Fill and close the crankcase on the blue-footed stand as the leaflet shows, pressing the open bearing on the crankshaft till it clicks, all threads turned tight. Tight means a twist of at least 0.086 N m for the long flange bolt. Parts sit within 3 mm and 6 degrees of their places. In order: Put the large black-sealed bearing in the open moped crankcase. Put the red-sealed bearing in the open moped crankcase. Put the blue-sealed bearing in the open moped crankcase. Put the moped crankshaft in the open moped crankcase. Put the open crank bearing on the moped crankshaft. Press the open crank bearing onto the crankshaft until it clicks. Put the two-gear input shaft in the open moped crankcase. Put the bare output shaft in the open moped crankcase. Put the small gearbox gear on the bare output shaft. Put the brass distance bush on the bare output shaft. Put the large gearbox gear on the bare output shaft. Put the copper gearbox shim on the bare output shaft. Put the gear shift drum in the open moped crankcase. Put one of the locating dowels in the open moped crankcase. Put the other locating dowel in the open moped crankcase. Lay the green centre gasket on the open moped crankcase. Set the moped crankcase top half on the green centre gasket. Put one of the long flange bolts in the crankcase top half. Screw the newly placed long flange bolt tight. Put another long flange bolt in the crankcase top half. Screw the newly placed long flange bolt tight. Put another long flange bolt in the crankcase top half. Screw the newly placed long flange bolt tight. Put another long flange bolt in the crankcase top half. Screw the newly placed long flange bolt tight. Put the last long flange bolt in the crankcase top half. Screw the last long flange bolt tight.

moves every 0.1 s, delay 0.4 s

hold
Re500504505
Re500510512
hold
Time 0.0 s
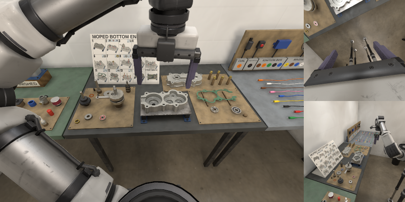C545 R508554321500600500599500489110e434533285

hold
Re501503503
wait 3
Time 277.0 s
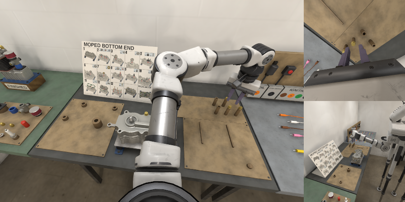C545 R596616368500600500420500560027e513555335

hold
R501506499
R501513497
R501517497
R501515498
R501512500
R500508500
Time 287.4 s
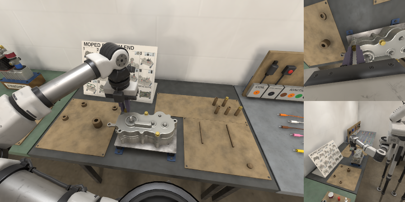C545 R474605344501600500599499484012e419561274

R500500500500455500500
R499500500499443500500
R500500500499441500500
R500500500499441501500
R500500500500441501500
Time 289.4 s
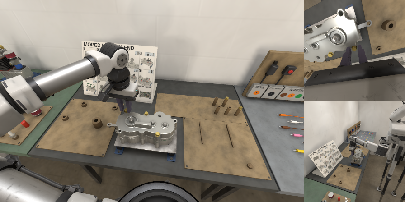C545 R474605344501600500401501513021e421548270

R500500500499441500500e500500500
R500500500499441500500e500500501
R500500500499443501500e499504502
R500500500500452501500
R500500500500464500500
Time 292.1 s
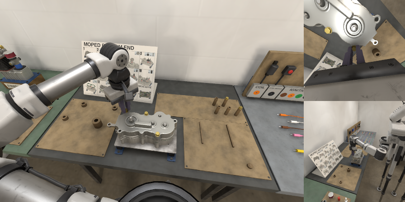C545 R474605344501600500419500442012e419558273

R500500500501559499500e501498500
R500500500501559499500
R500500500501559499500e500502500
R500500500500559499500e500496498
R500500500501559500500
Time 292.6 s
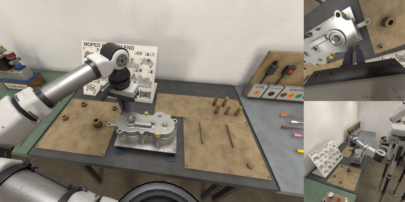C545 R474605344500600500409501541012e419563274

R500500500501559500500e500505502
R500500500500559499500e501498501
R500500500500559499500
R500500500501559499500e501496499
R500500500501559500500e500496498
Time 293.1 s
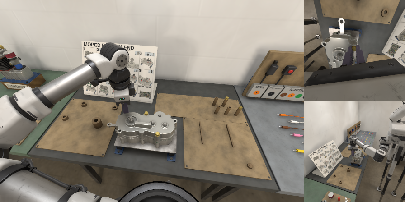C545 R474605344500600500489500599012e419562274

R500500500501559500500
R500500501501559500500e500502501
R500500500500557499500e500497499
R500500501501548499500
R500499501501536499510
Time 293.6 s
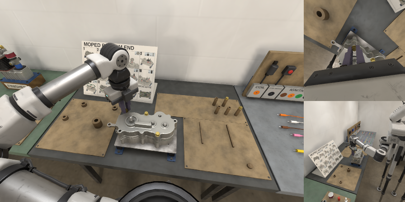C545 R474606344500600500581500559012e419561274

R500499501500520500509
R500499501500508500500
R500500500
R500500499500496500500
R500500500500476500500
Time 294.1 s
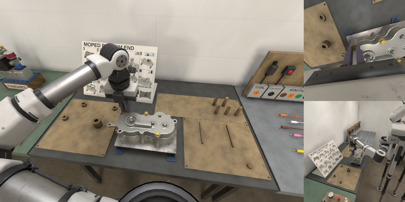C545 R474606344501600500598499481012e419563274

R500500500500455500500
R500500500500444500500
R500500499499441500500
R500500500499441500500e504478494
R500500500499441500500
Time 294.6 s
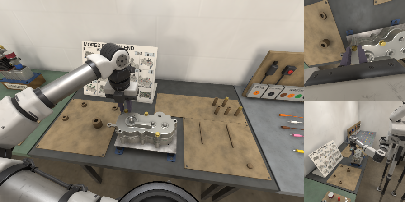C545 R474606344501600500600499499021e419563274

R499500500499441501500
R500500500499441501500
R500500500500441500500e501494497
R500500500500441500500e500498498
R500500500500441500500e500501500
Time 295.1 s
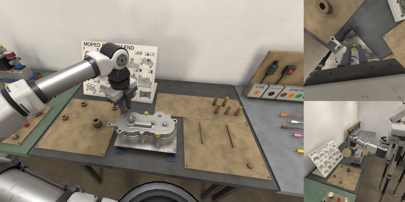C545 R474605344501600500552500585021e420553271

R500500500499441501500e500499500
R500500500499441501500e501497500
R500500500500441500500e500500500
R500500500500441500500e500500499
R500500500499441500500e499504501
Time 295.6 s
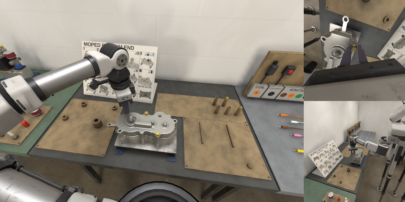C545 R474605344501600500452500588021e421548270

R500500500499441501500e501497500
R500500500499441501500e500502502
R500500500500441501500e500498499
R500500500500441500500e499505501
R500500500500441500500e500499499
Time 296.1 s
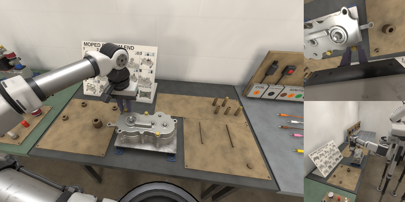C545 R474605344501600500400501503021e421548270

R500500500499441500500e500501500
R500500500499441501500e501497500
R500500500499443501500
R500500500499452500500e501497500
R500500500500464500500e498507501
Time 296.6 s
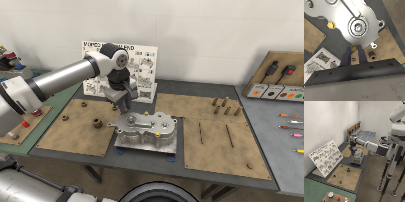C545 R474606344501600500448501415021e421549270

R500500500500480500500
R500500500
hold
R500500500500500500479
hold
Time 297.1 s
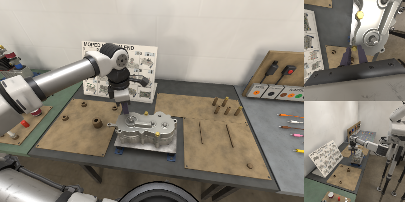C545 R474605344501600500527500404021e422548270

hold
hold
hold
hold
hold
hold
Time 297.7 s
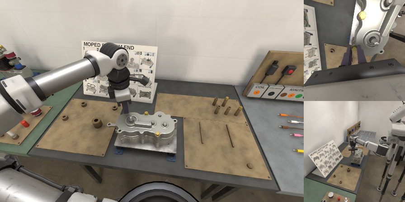C545 R474605344501600500530500405013e422548270

R500500500500523500500
R500500500501547500500
R500500500501558499500e494525506
R500500500501559499500
R500500500501559499500
R500500500501559500500
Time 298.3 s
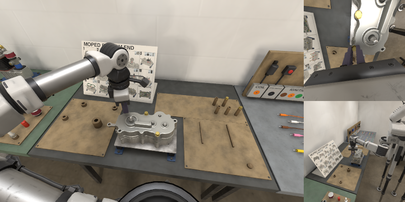C545 R474605344501600500510500400012e421549270

R500500500501559500500
R500500500501559499500e499508501
R500500500500559499500e500500500
R500500500500559499500
R500500500501559499500e500502500
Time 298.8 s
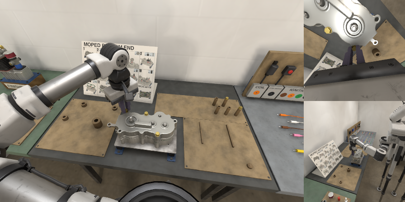C545 R474606344500600500419500441012e419559273

R500500500501559499500e500499499
R500500500501559499500
R500500500500559500500e500496499
R500500500500559500500
R500500500501559500500e499505500
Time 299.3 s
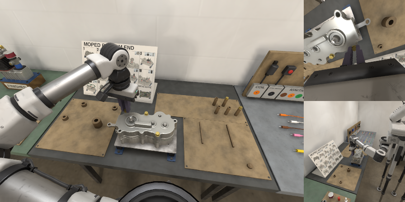C545 R474605344501600500409501541012e419562274

R500500500501559499500e500499499
R500500500501559499500e500497498
R500500500501559500500
R500500500500559500500e500499500
R500500501500559500500e500497500
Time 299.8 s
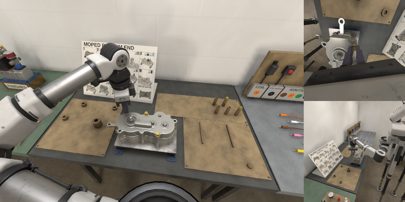C545 R474606344501600500490500599012e419563274

R500500501501559499500e500500500
R500500501501559499500e500497498
R500500501501557499500
R500500501501548500500
R500500501501536500510
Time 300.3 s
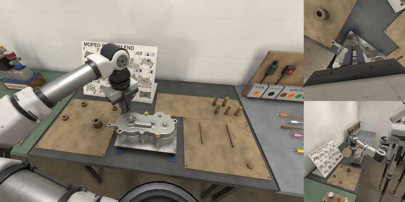C545 R474606344500600500581500559012e419562274

R500500501501520499509
hold
R500500500500501500500
R500500500500496500500
R500500500500477500500
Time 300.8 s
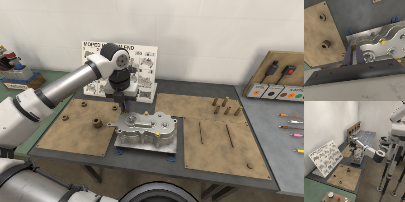C545 R474606344500600499598500481012e419564275

R500500500500455500500
R500500500499444501500e501481494
R500500500499441501500
R500500500499441500500
R500500500500441500500
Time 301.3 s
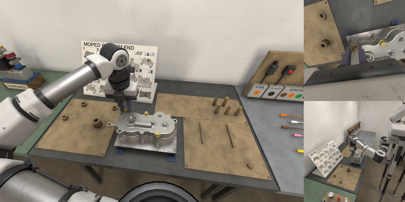C545 R474606344501600500600499499021e419564274

R500500500500441500500
R500500499500441501500
R500500499499441500500
R500500500499441500500e502492498
R500500500500441500500e502495499
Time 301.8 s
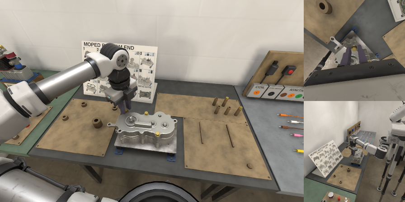C545 R474606344501600500552500586021e420555272

R500500500500441501500e499503500
R500499500499441500500
R500500500499441500500e500501501
R499500500499441501500e500500501
R500500500500441501500e498505501
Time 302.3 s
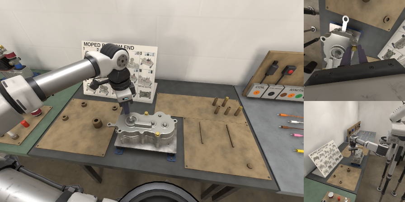C545 R474606344501600500452500588021e422548270

R500500500500441501500e499501499
R500500500500441500500e501498499
R500500500499441500500e500500500
R500500500499441500500e501496499
R500500500499441501500e500501501
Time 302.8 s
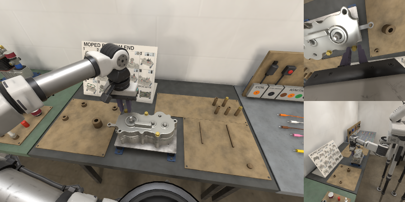C545 R474606344500600500400500502021e421548270

R500500500500441501500e501498500
R500500500500441501500e498506501
R500500500499443500500
R500500500499452500500e502494499
R500500500500464500500
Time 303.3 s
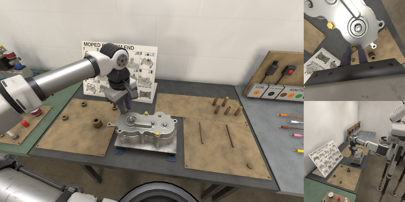C545 R474606344501600500448500415021e422547270

R500500500500480500500
hold
hold
R500500500500500500479
hold
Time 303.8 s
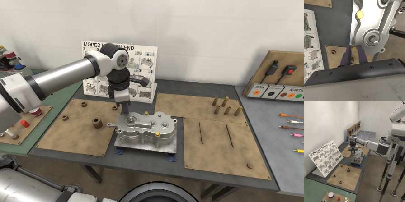C545 R474606344501600500527500404021e422546270

hold
hold
hold
hold
R500500500500523500500
R500500500501547500500
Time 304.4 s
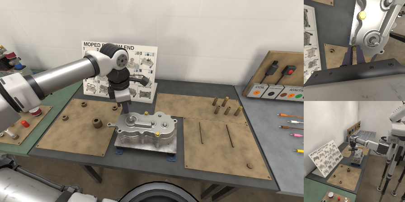C545 R474606344501600500530500405012e422545269

R500500500501558500500
R500500500501559500500
R501500500501559499500
R501500500501559499500e495523505
R500500500501559499500
R500500500501559499500
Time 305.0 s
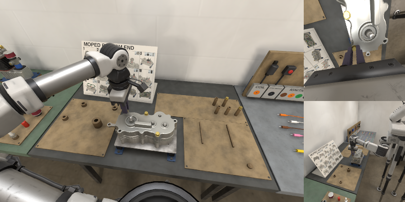C545 R474606344501600500479500402012e421550271

R500500500501559499500
R500500500500559499500e500503501
R500500500500558500500
R500500500501558500500
R500500500501559499500e500499499
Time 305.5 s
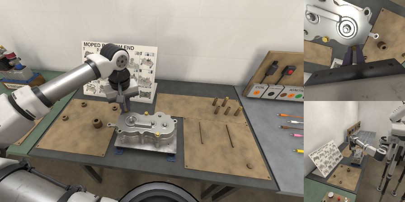C545 R474606344501600500405500469012e419560273

R500500500501559499500e500494497
R500500500500559500500
R500500500500559500500e500499500
R500500500500559499500e499499498
R500500500501559499500e499501498
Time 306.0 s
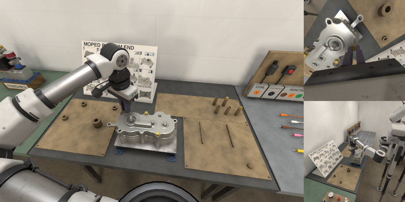C545 R474606344501600500425501567012e419563274

R499500500501559499500e501496499
R500500500501559500500
R500500501501558500500e500504502
R500500501501559500500e501498501
R500500501501559499500
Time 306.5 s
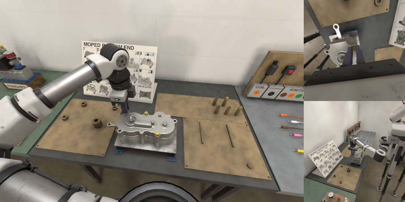C545 R474606344501600500520500598012e419562274

R500500501501557499500
R500500501501548499500
R500500501501536500510
R500500501501520500509
hold
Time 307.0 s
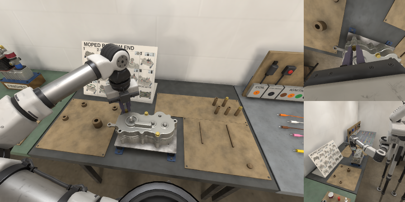C545 R474606344501600500595500532012e419563274

hold
R500500500500496500500
R500500500500477500500
R500500500500455500500e501484495
R500500500499443500500
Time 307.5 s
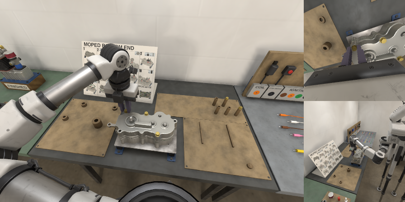C545 R474606344500600500598500479021e418567275

R500500500499441500500
R500500500499441500500
R500500500500441500500
R500499499500441501500
R500500499499441500500
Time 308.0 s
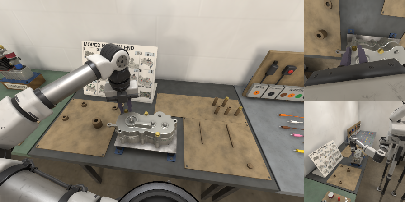C545 R474606344501600500595500531021e419562274

R500500500499441500500
R499500500500441500500
R500500500500441501500e502491497
R500500500499441500500e501495498
R500500500499441500500e500500500
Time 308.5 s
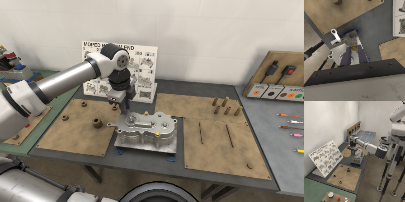C545 R474606344501600500521500598021e420553271

R500500500499441501500e500499500
R501500500500441501500e499504501
R500500500500441501500e499502500
R500500500500441500500e500498498
R500500500499441500500e500500500
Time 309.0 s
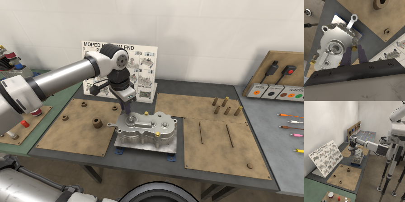C545 R474606344501600500426501567021e422547270

R500500500499441500500e500500500
R500500500499441500500e499504501
R500500500499441501500e500497499
R500500500499441501500e500502502
R500500500500441501500e501498500
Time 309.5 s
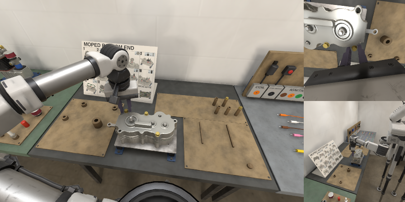C545 R474606344501600500405501470021e421548270

R500500500500443500500e500500499
R500500500500452500500e499503500
R500500500499464500500
R500500500499480500500
hold
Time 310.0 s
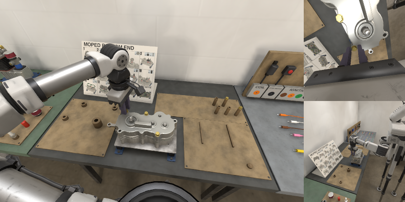C545 R474606344501600500478500402021e421548270

R500500500
R500500500500500500479
hold
R500500500
hold
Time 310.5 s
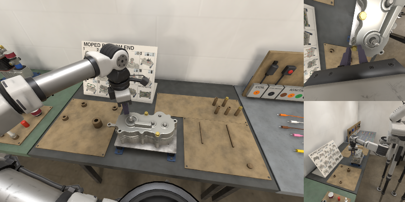C545 R474606344501600500531499405021e422548270

hold
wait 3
R500500500501523500500
R500500500501546500500
R500500500501558500500e494523505
R500500500501558500500
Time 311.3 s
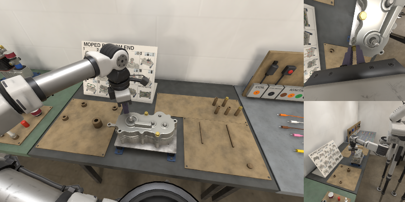C545 R474606344501600500531499405012e422547270

R500500500501558499500
R500500500501558499500
R500500500501558499500
R500500500501558500500
R500500500501558499500e500504501
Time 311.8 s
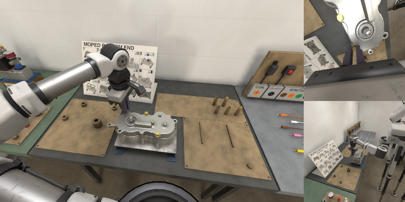C545 R474606344500600500461500408012e420555272

R500500500501558499500
R500500500501558499500e500507502
R500500500500558500500e500498500
R500500500500558500500e500496499
R500500500501558499500
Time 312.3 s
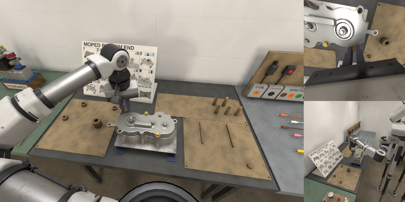C545 R474606344501600500401501486012e419562274

R500500500501559499500e500500499
R500500500501559499500e501495499
R500500500501558500500
R500500500500558500500e500499500
R500500500500558500500e500498500
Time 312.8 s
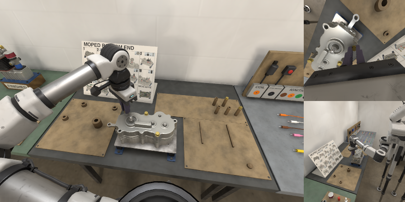C545 R474606344501600500437500577012e418563274

R500500500501558500500
R500500500501558499500e500499499
R500500500501558499500e501496499
R500500500501558500500
R500500500501557500500e500499499
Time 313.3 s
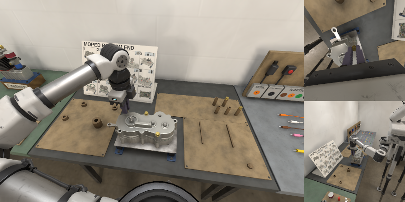C545 R474606344501600500534500594012e419562274

R500500500500548500500e501493499
R500500500500537500500
R500500500500521500500
hold
R500500500500502500500
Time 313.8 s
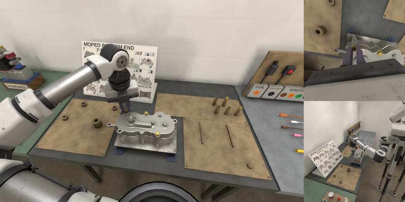C545 R474606344501600500598499521012e419563274

hold
hold
R500500500500500500510
hold
hold
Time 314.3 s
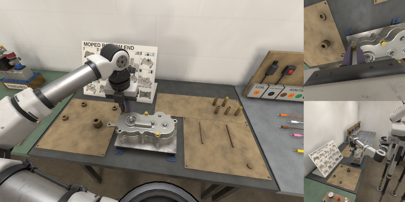C545 R474606344500600500599500487013e419562274

hold
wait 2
R500500500500484500500
R500499500500468500500
R500498500499460500500
R500499500499460500500
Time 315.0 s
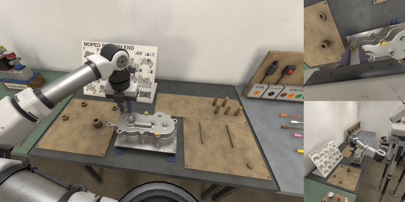C545 R474606344500600500599500487023e419562274

R500499500500463500500
R500497500500468500503
R500488500500478500500
R501480501500485500500
R507478502500489500500
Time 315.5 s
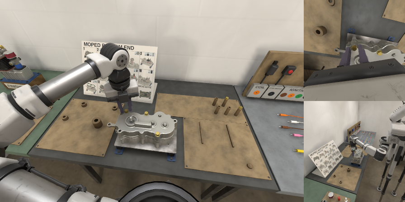C545 R474606344501600500593500536023e419558273

R517482505500489500500
R532490509500486500500
R544498514500482500500
R552504516499480500500e523490543
R555506517499478501500e526498548
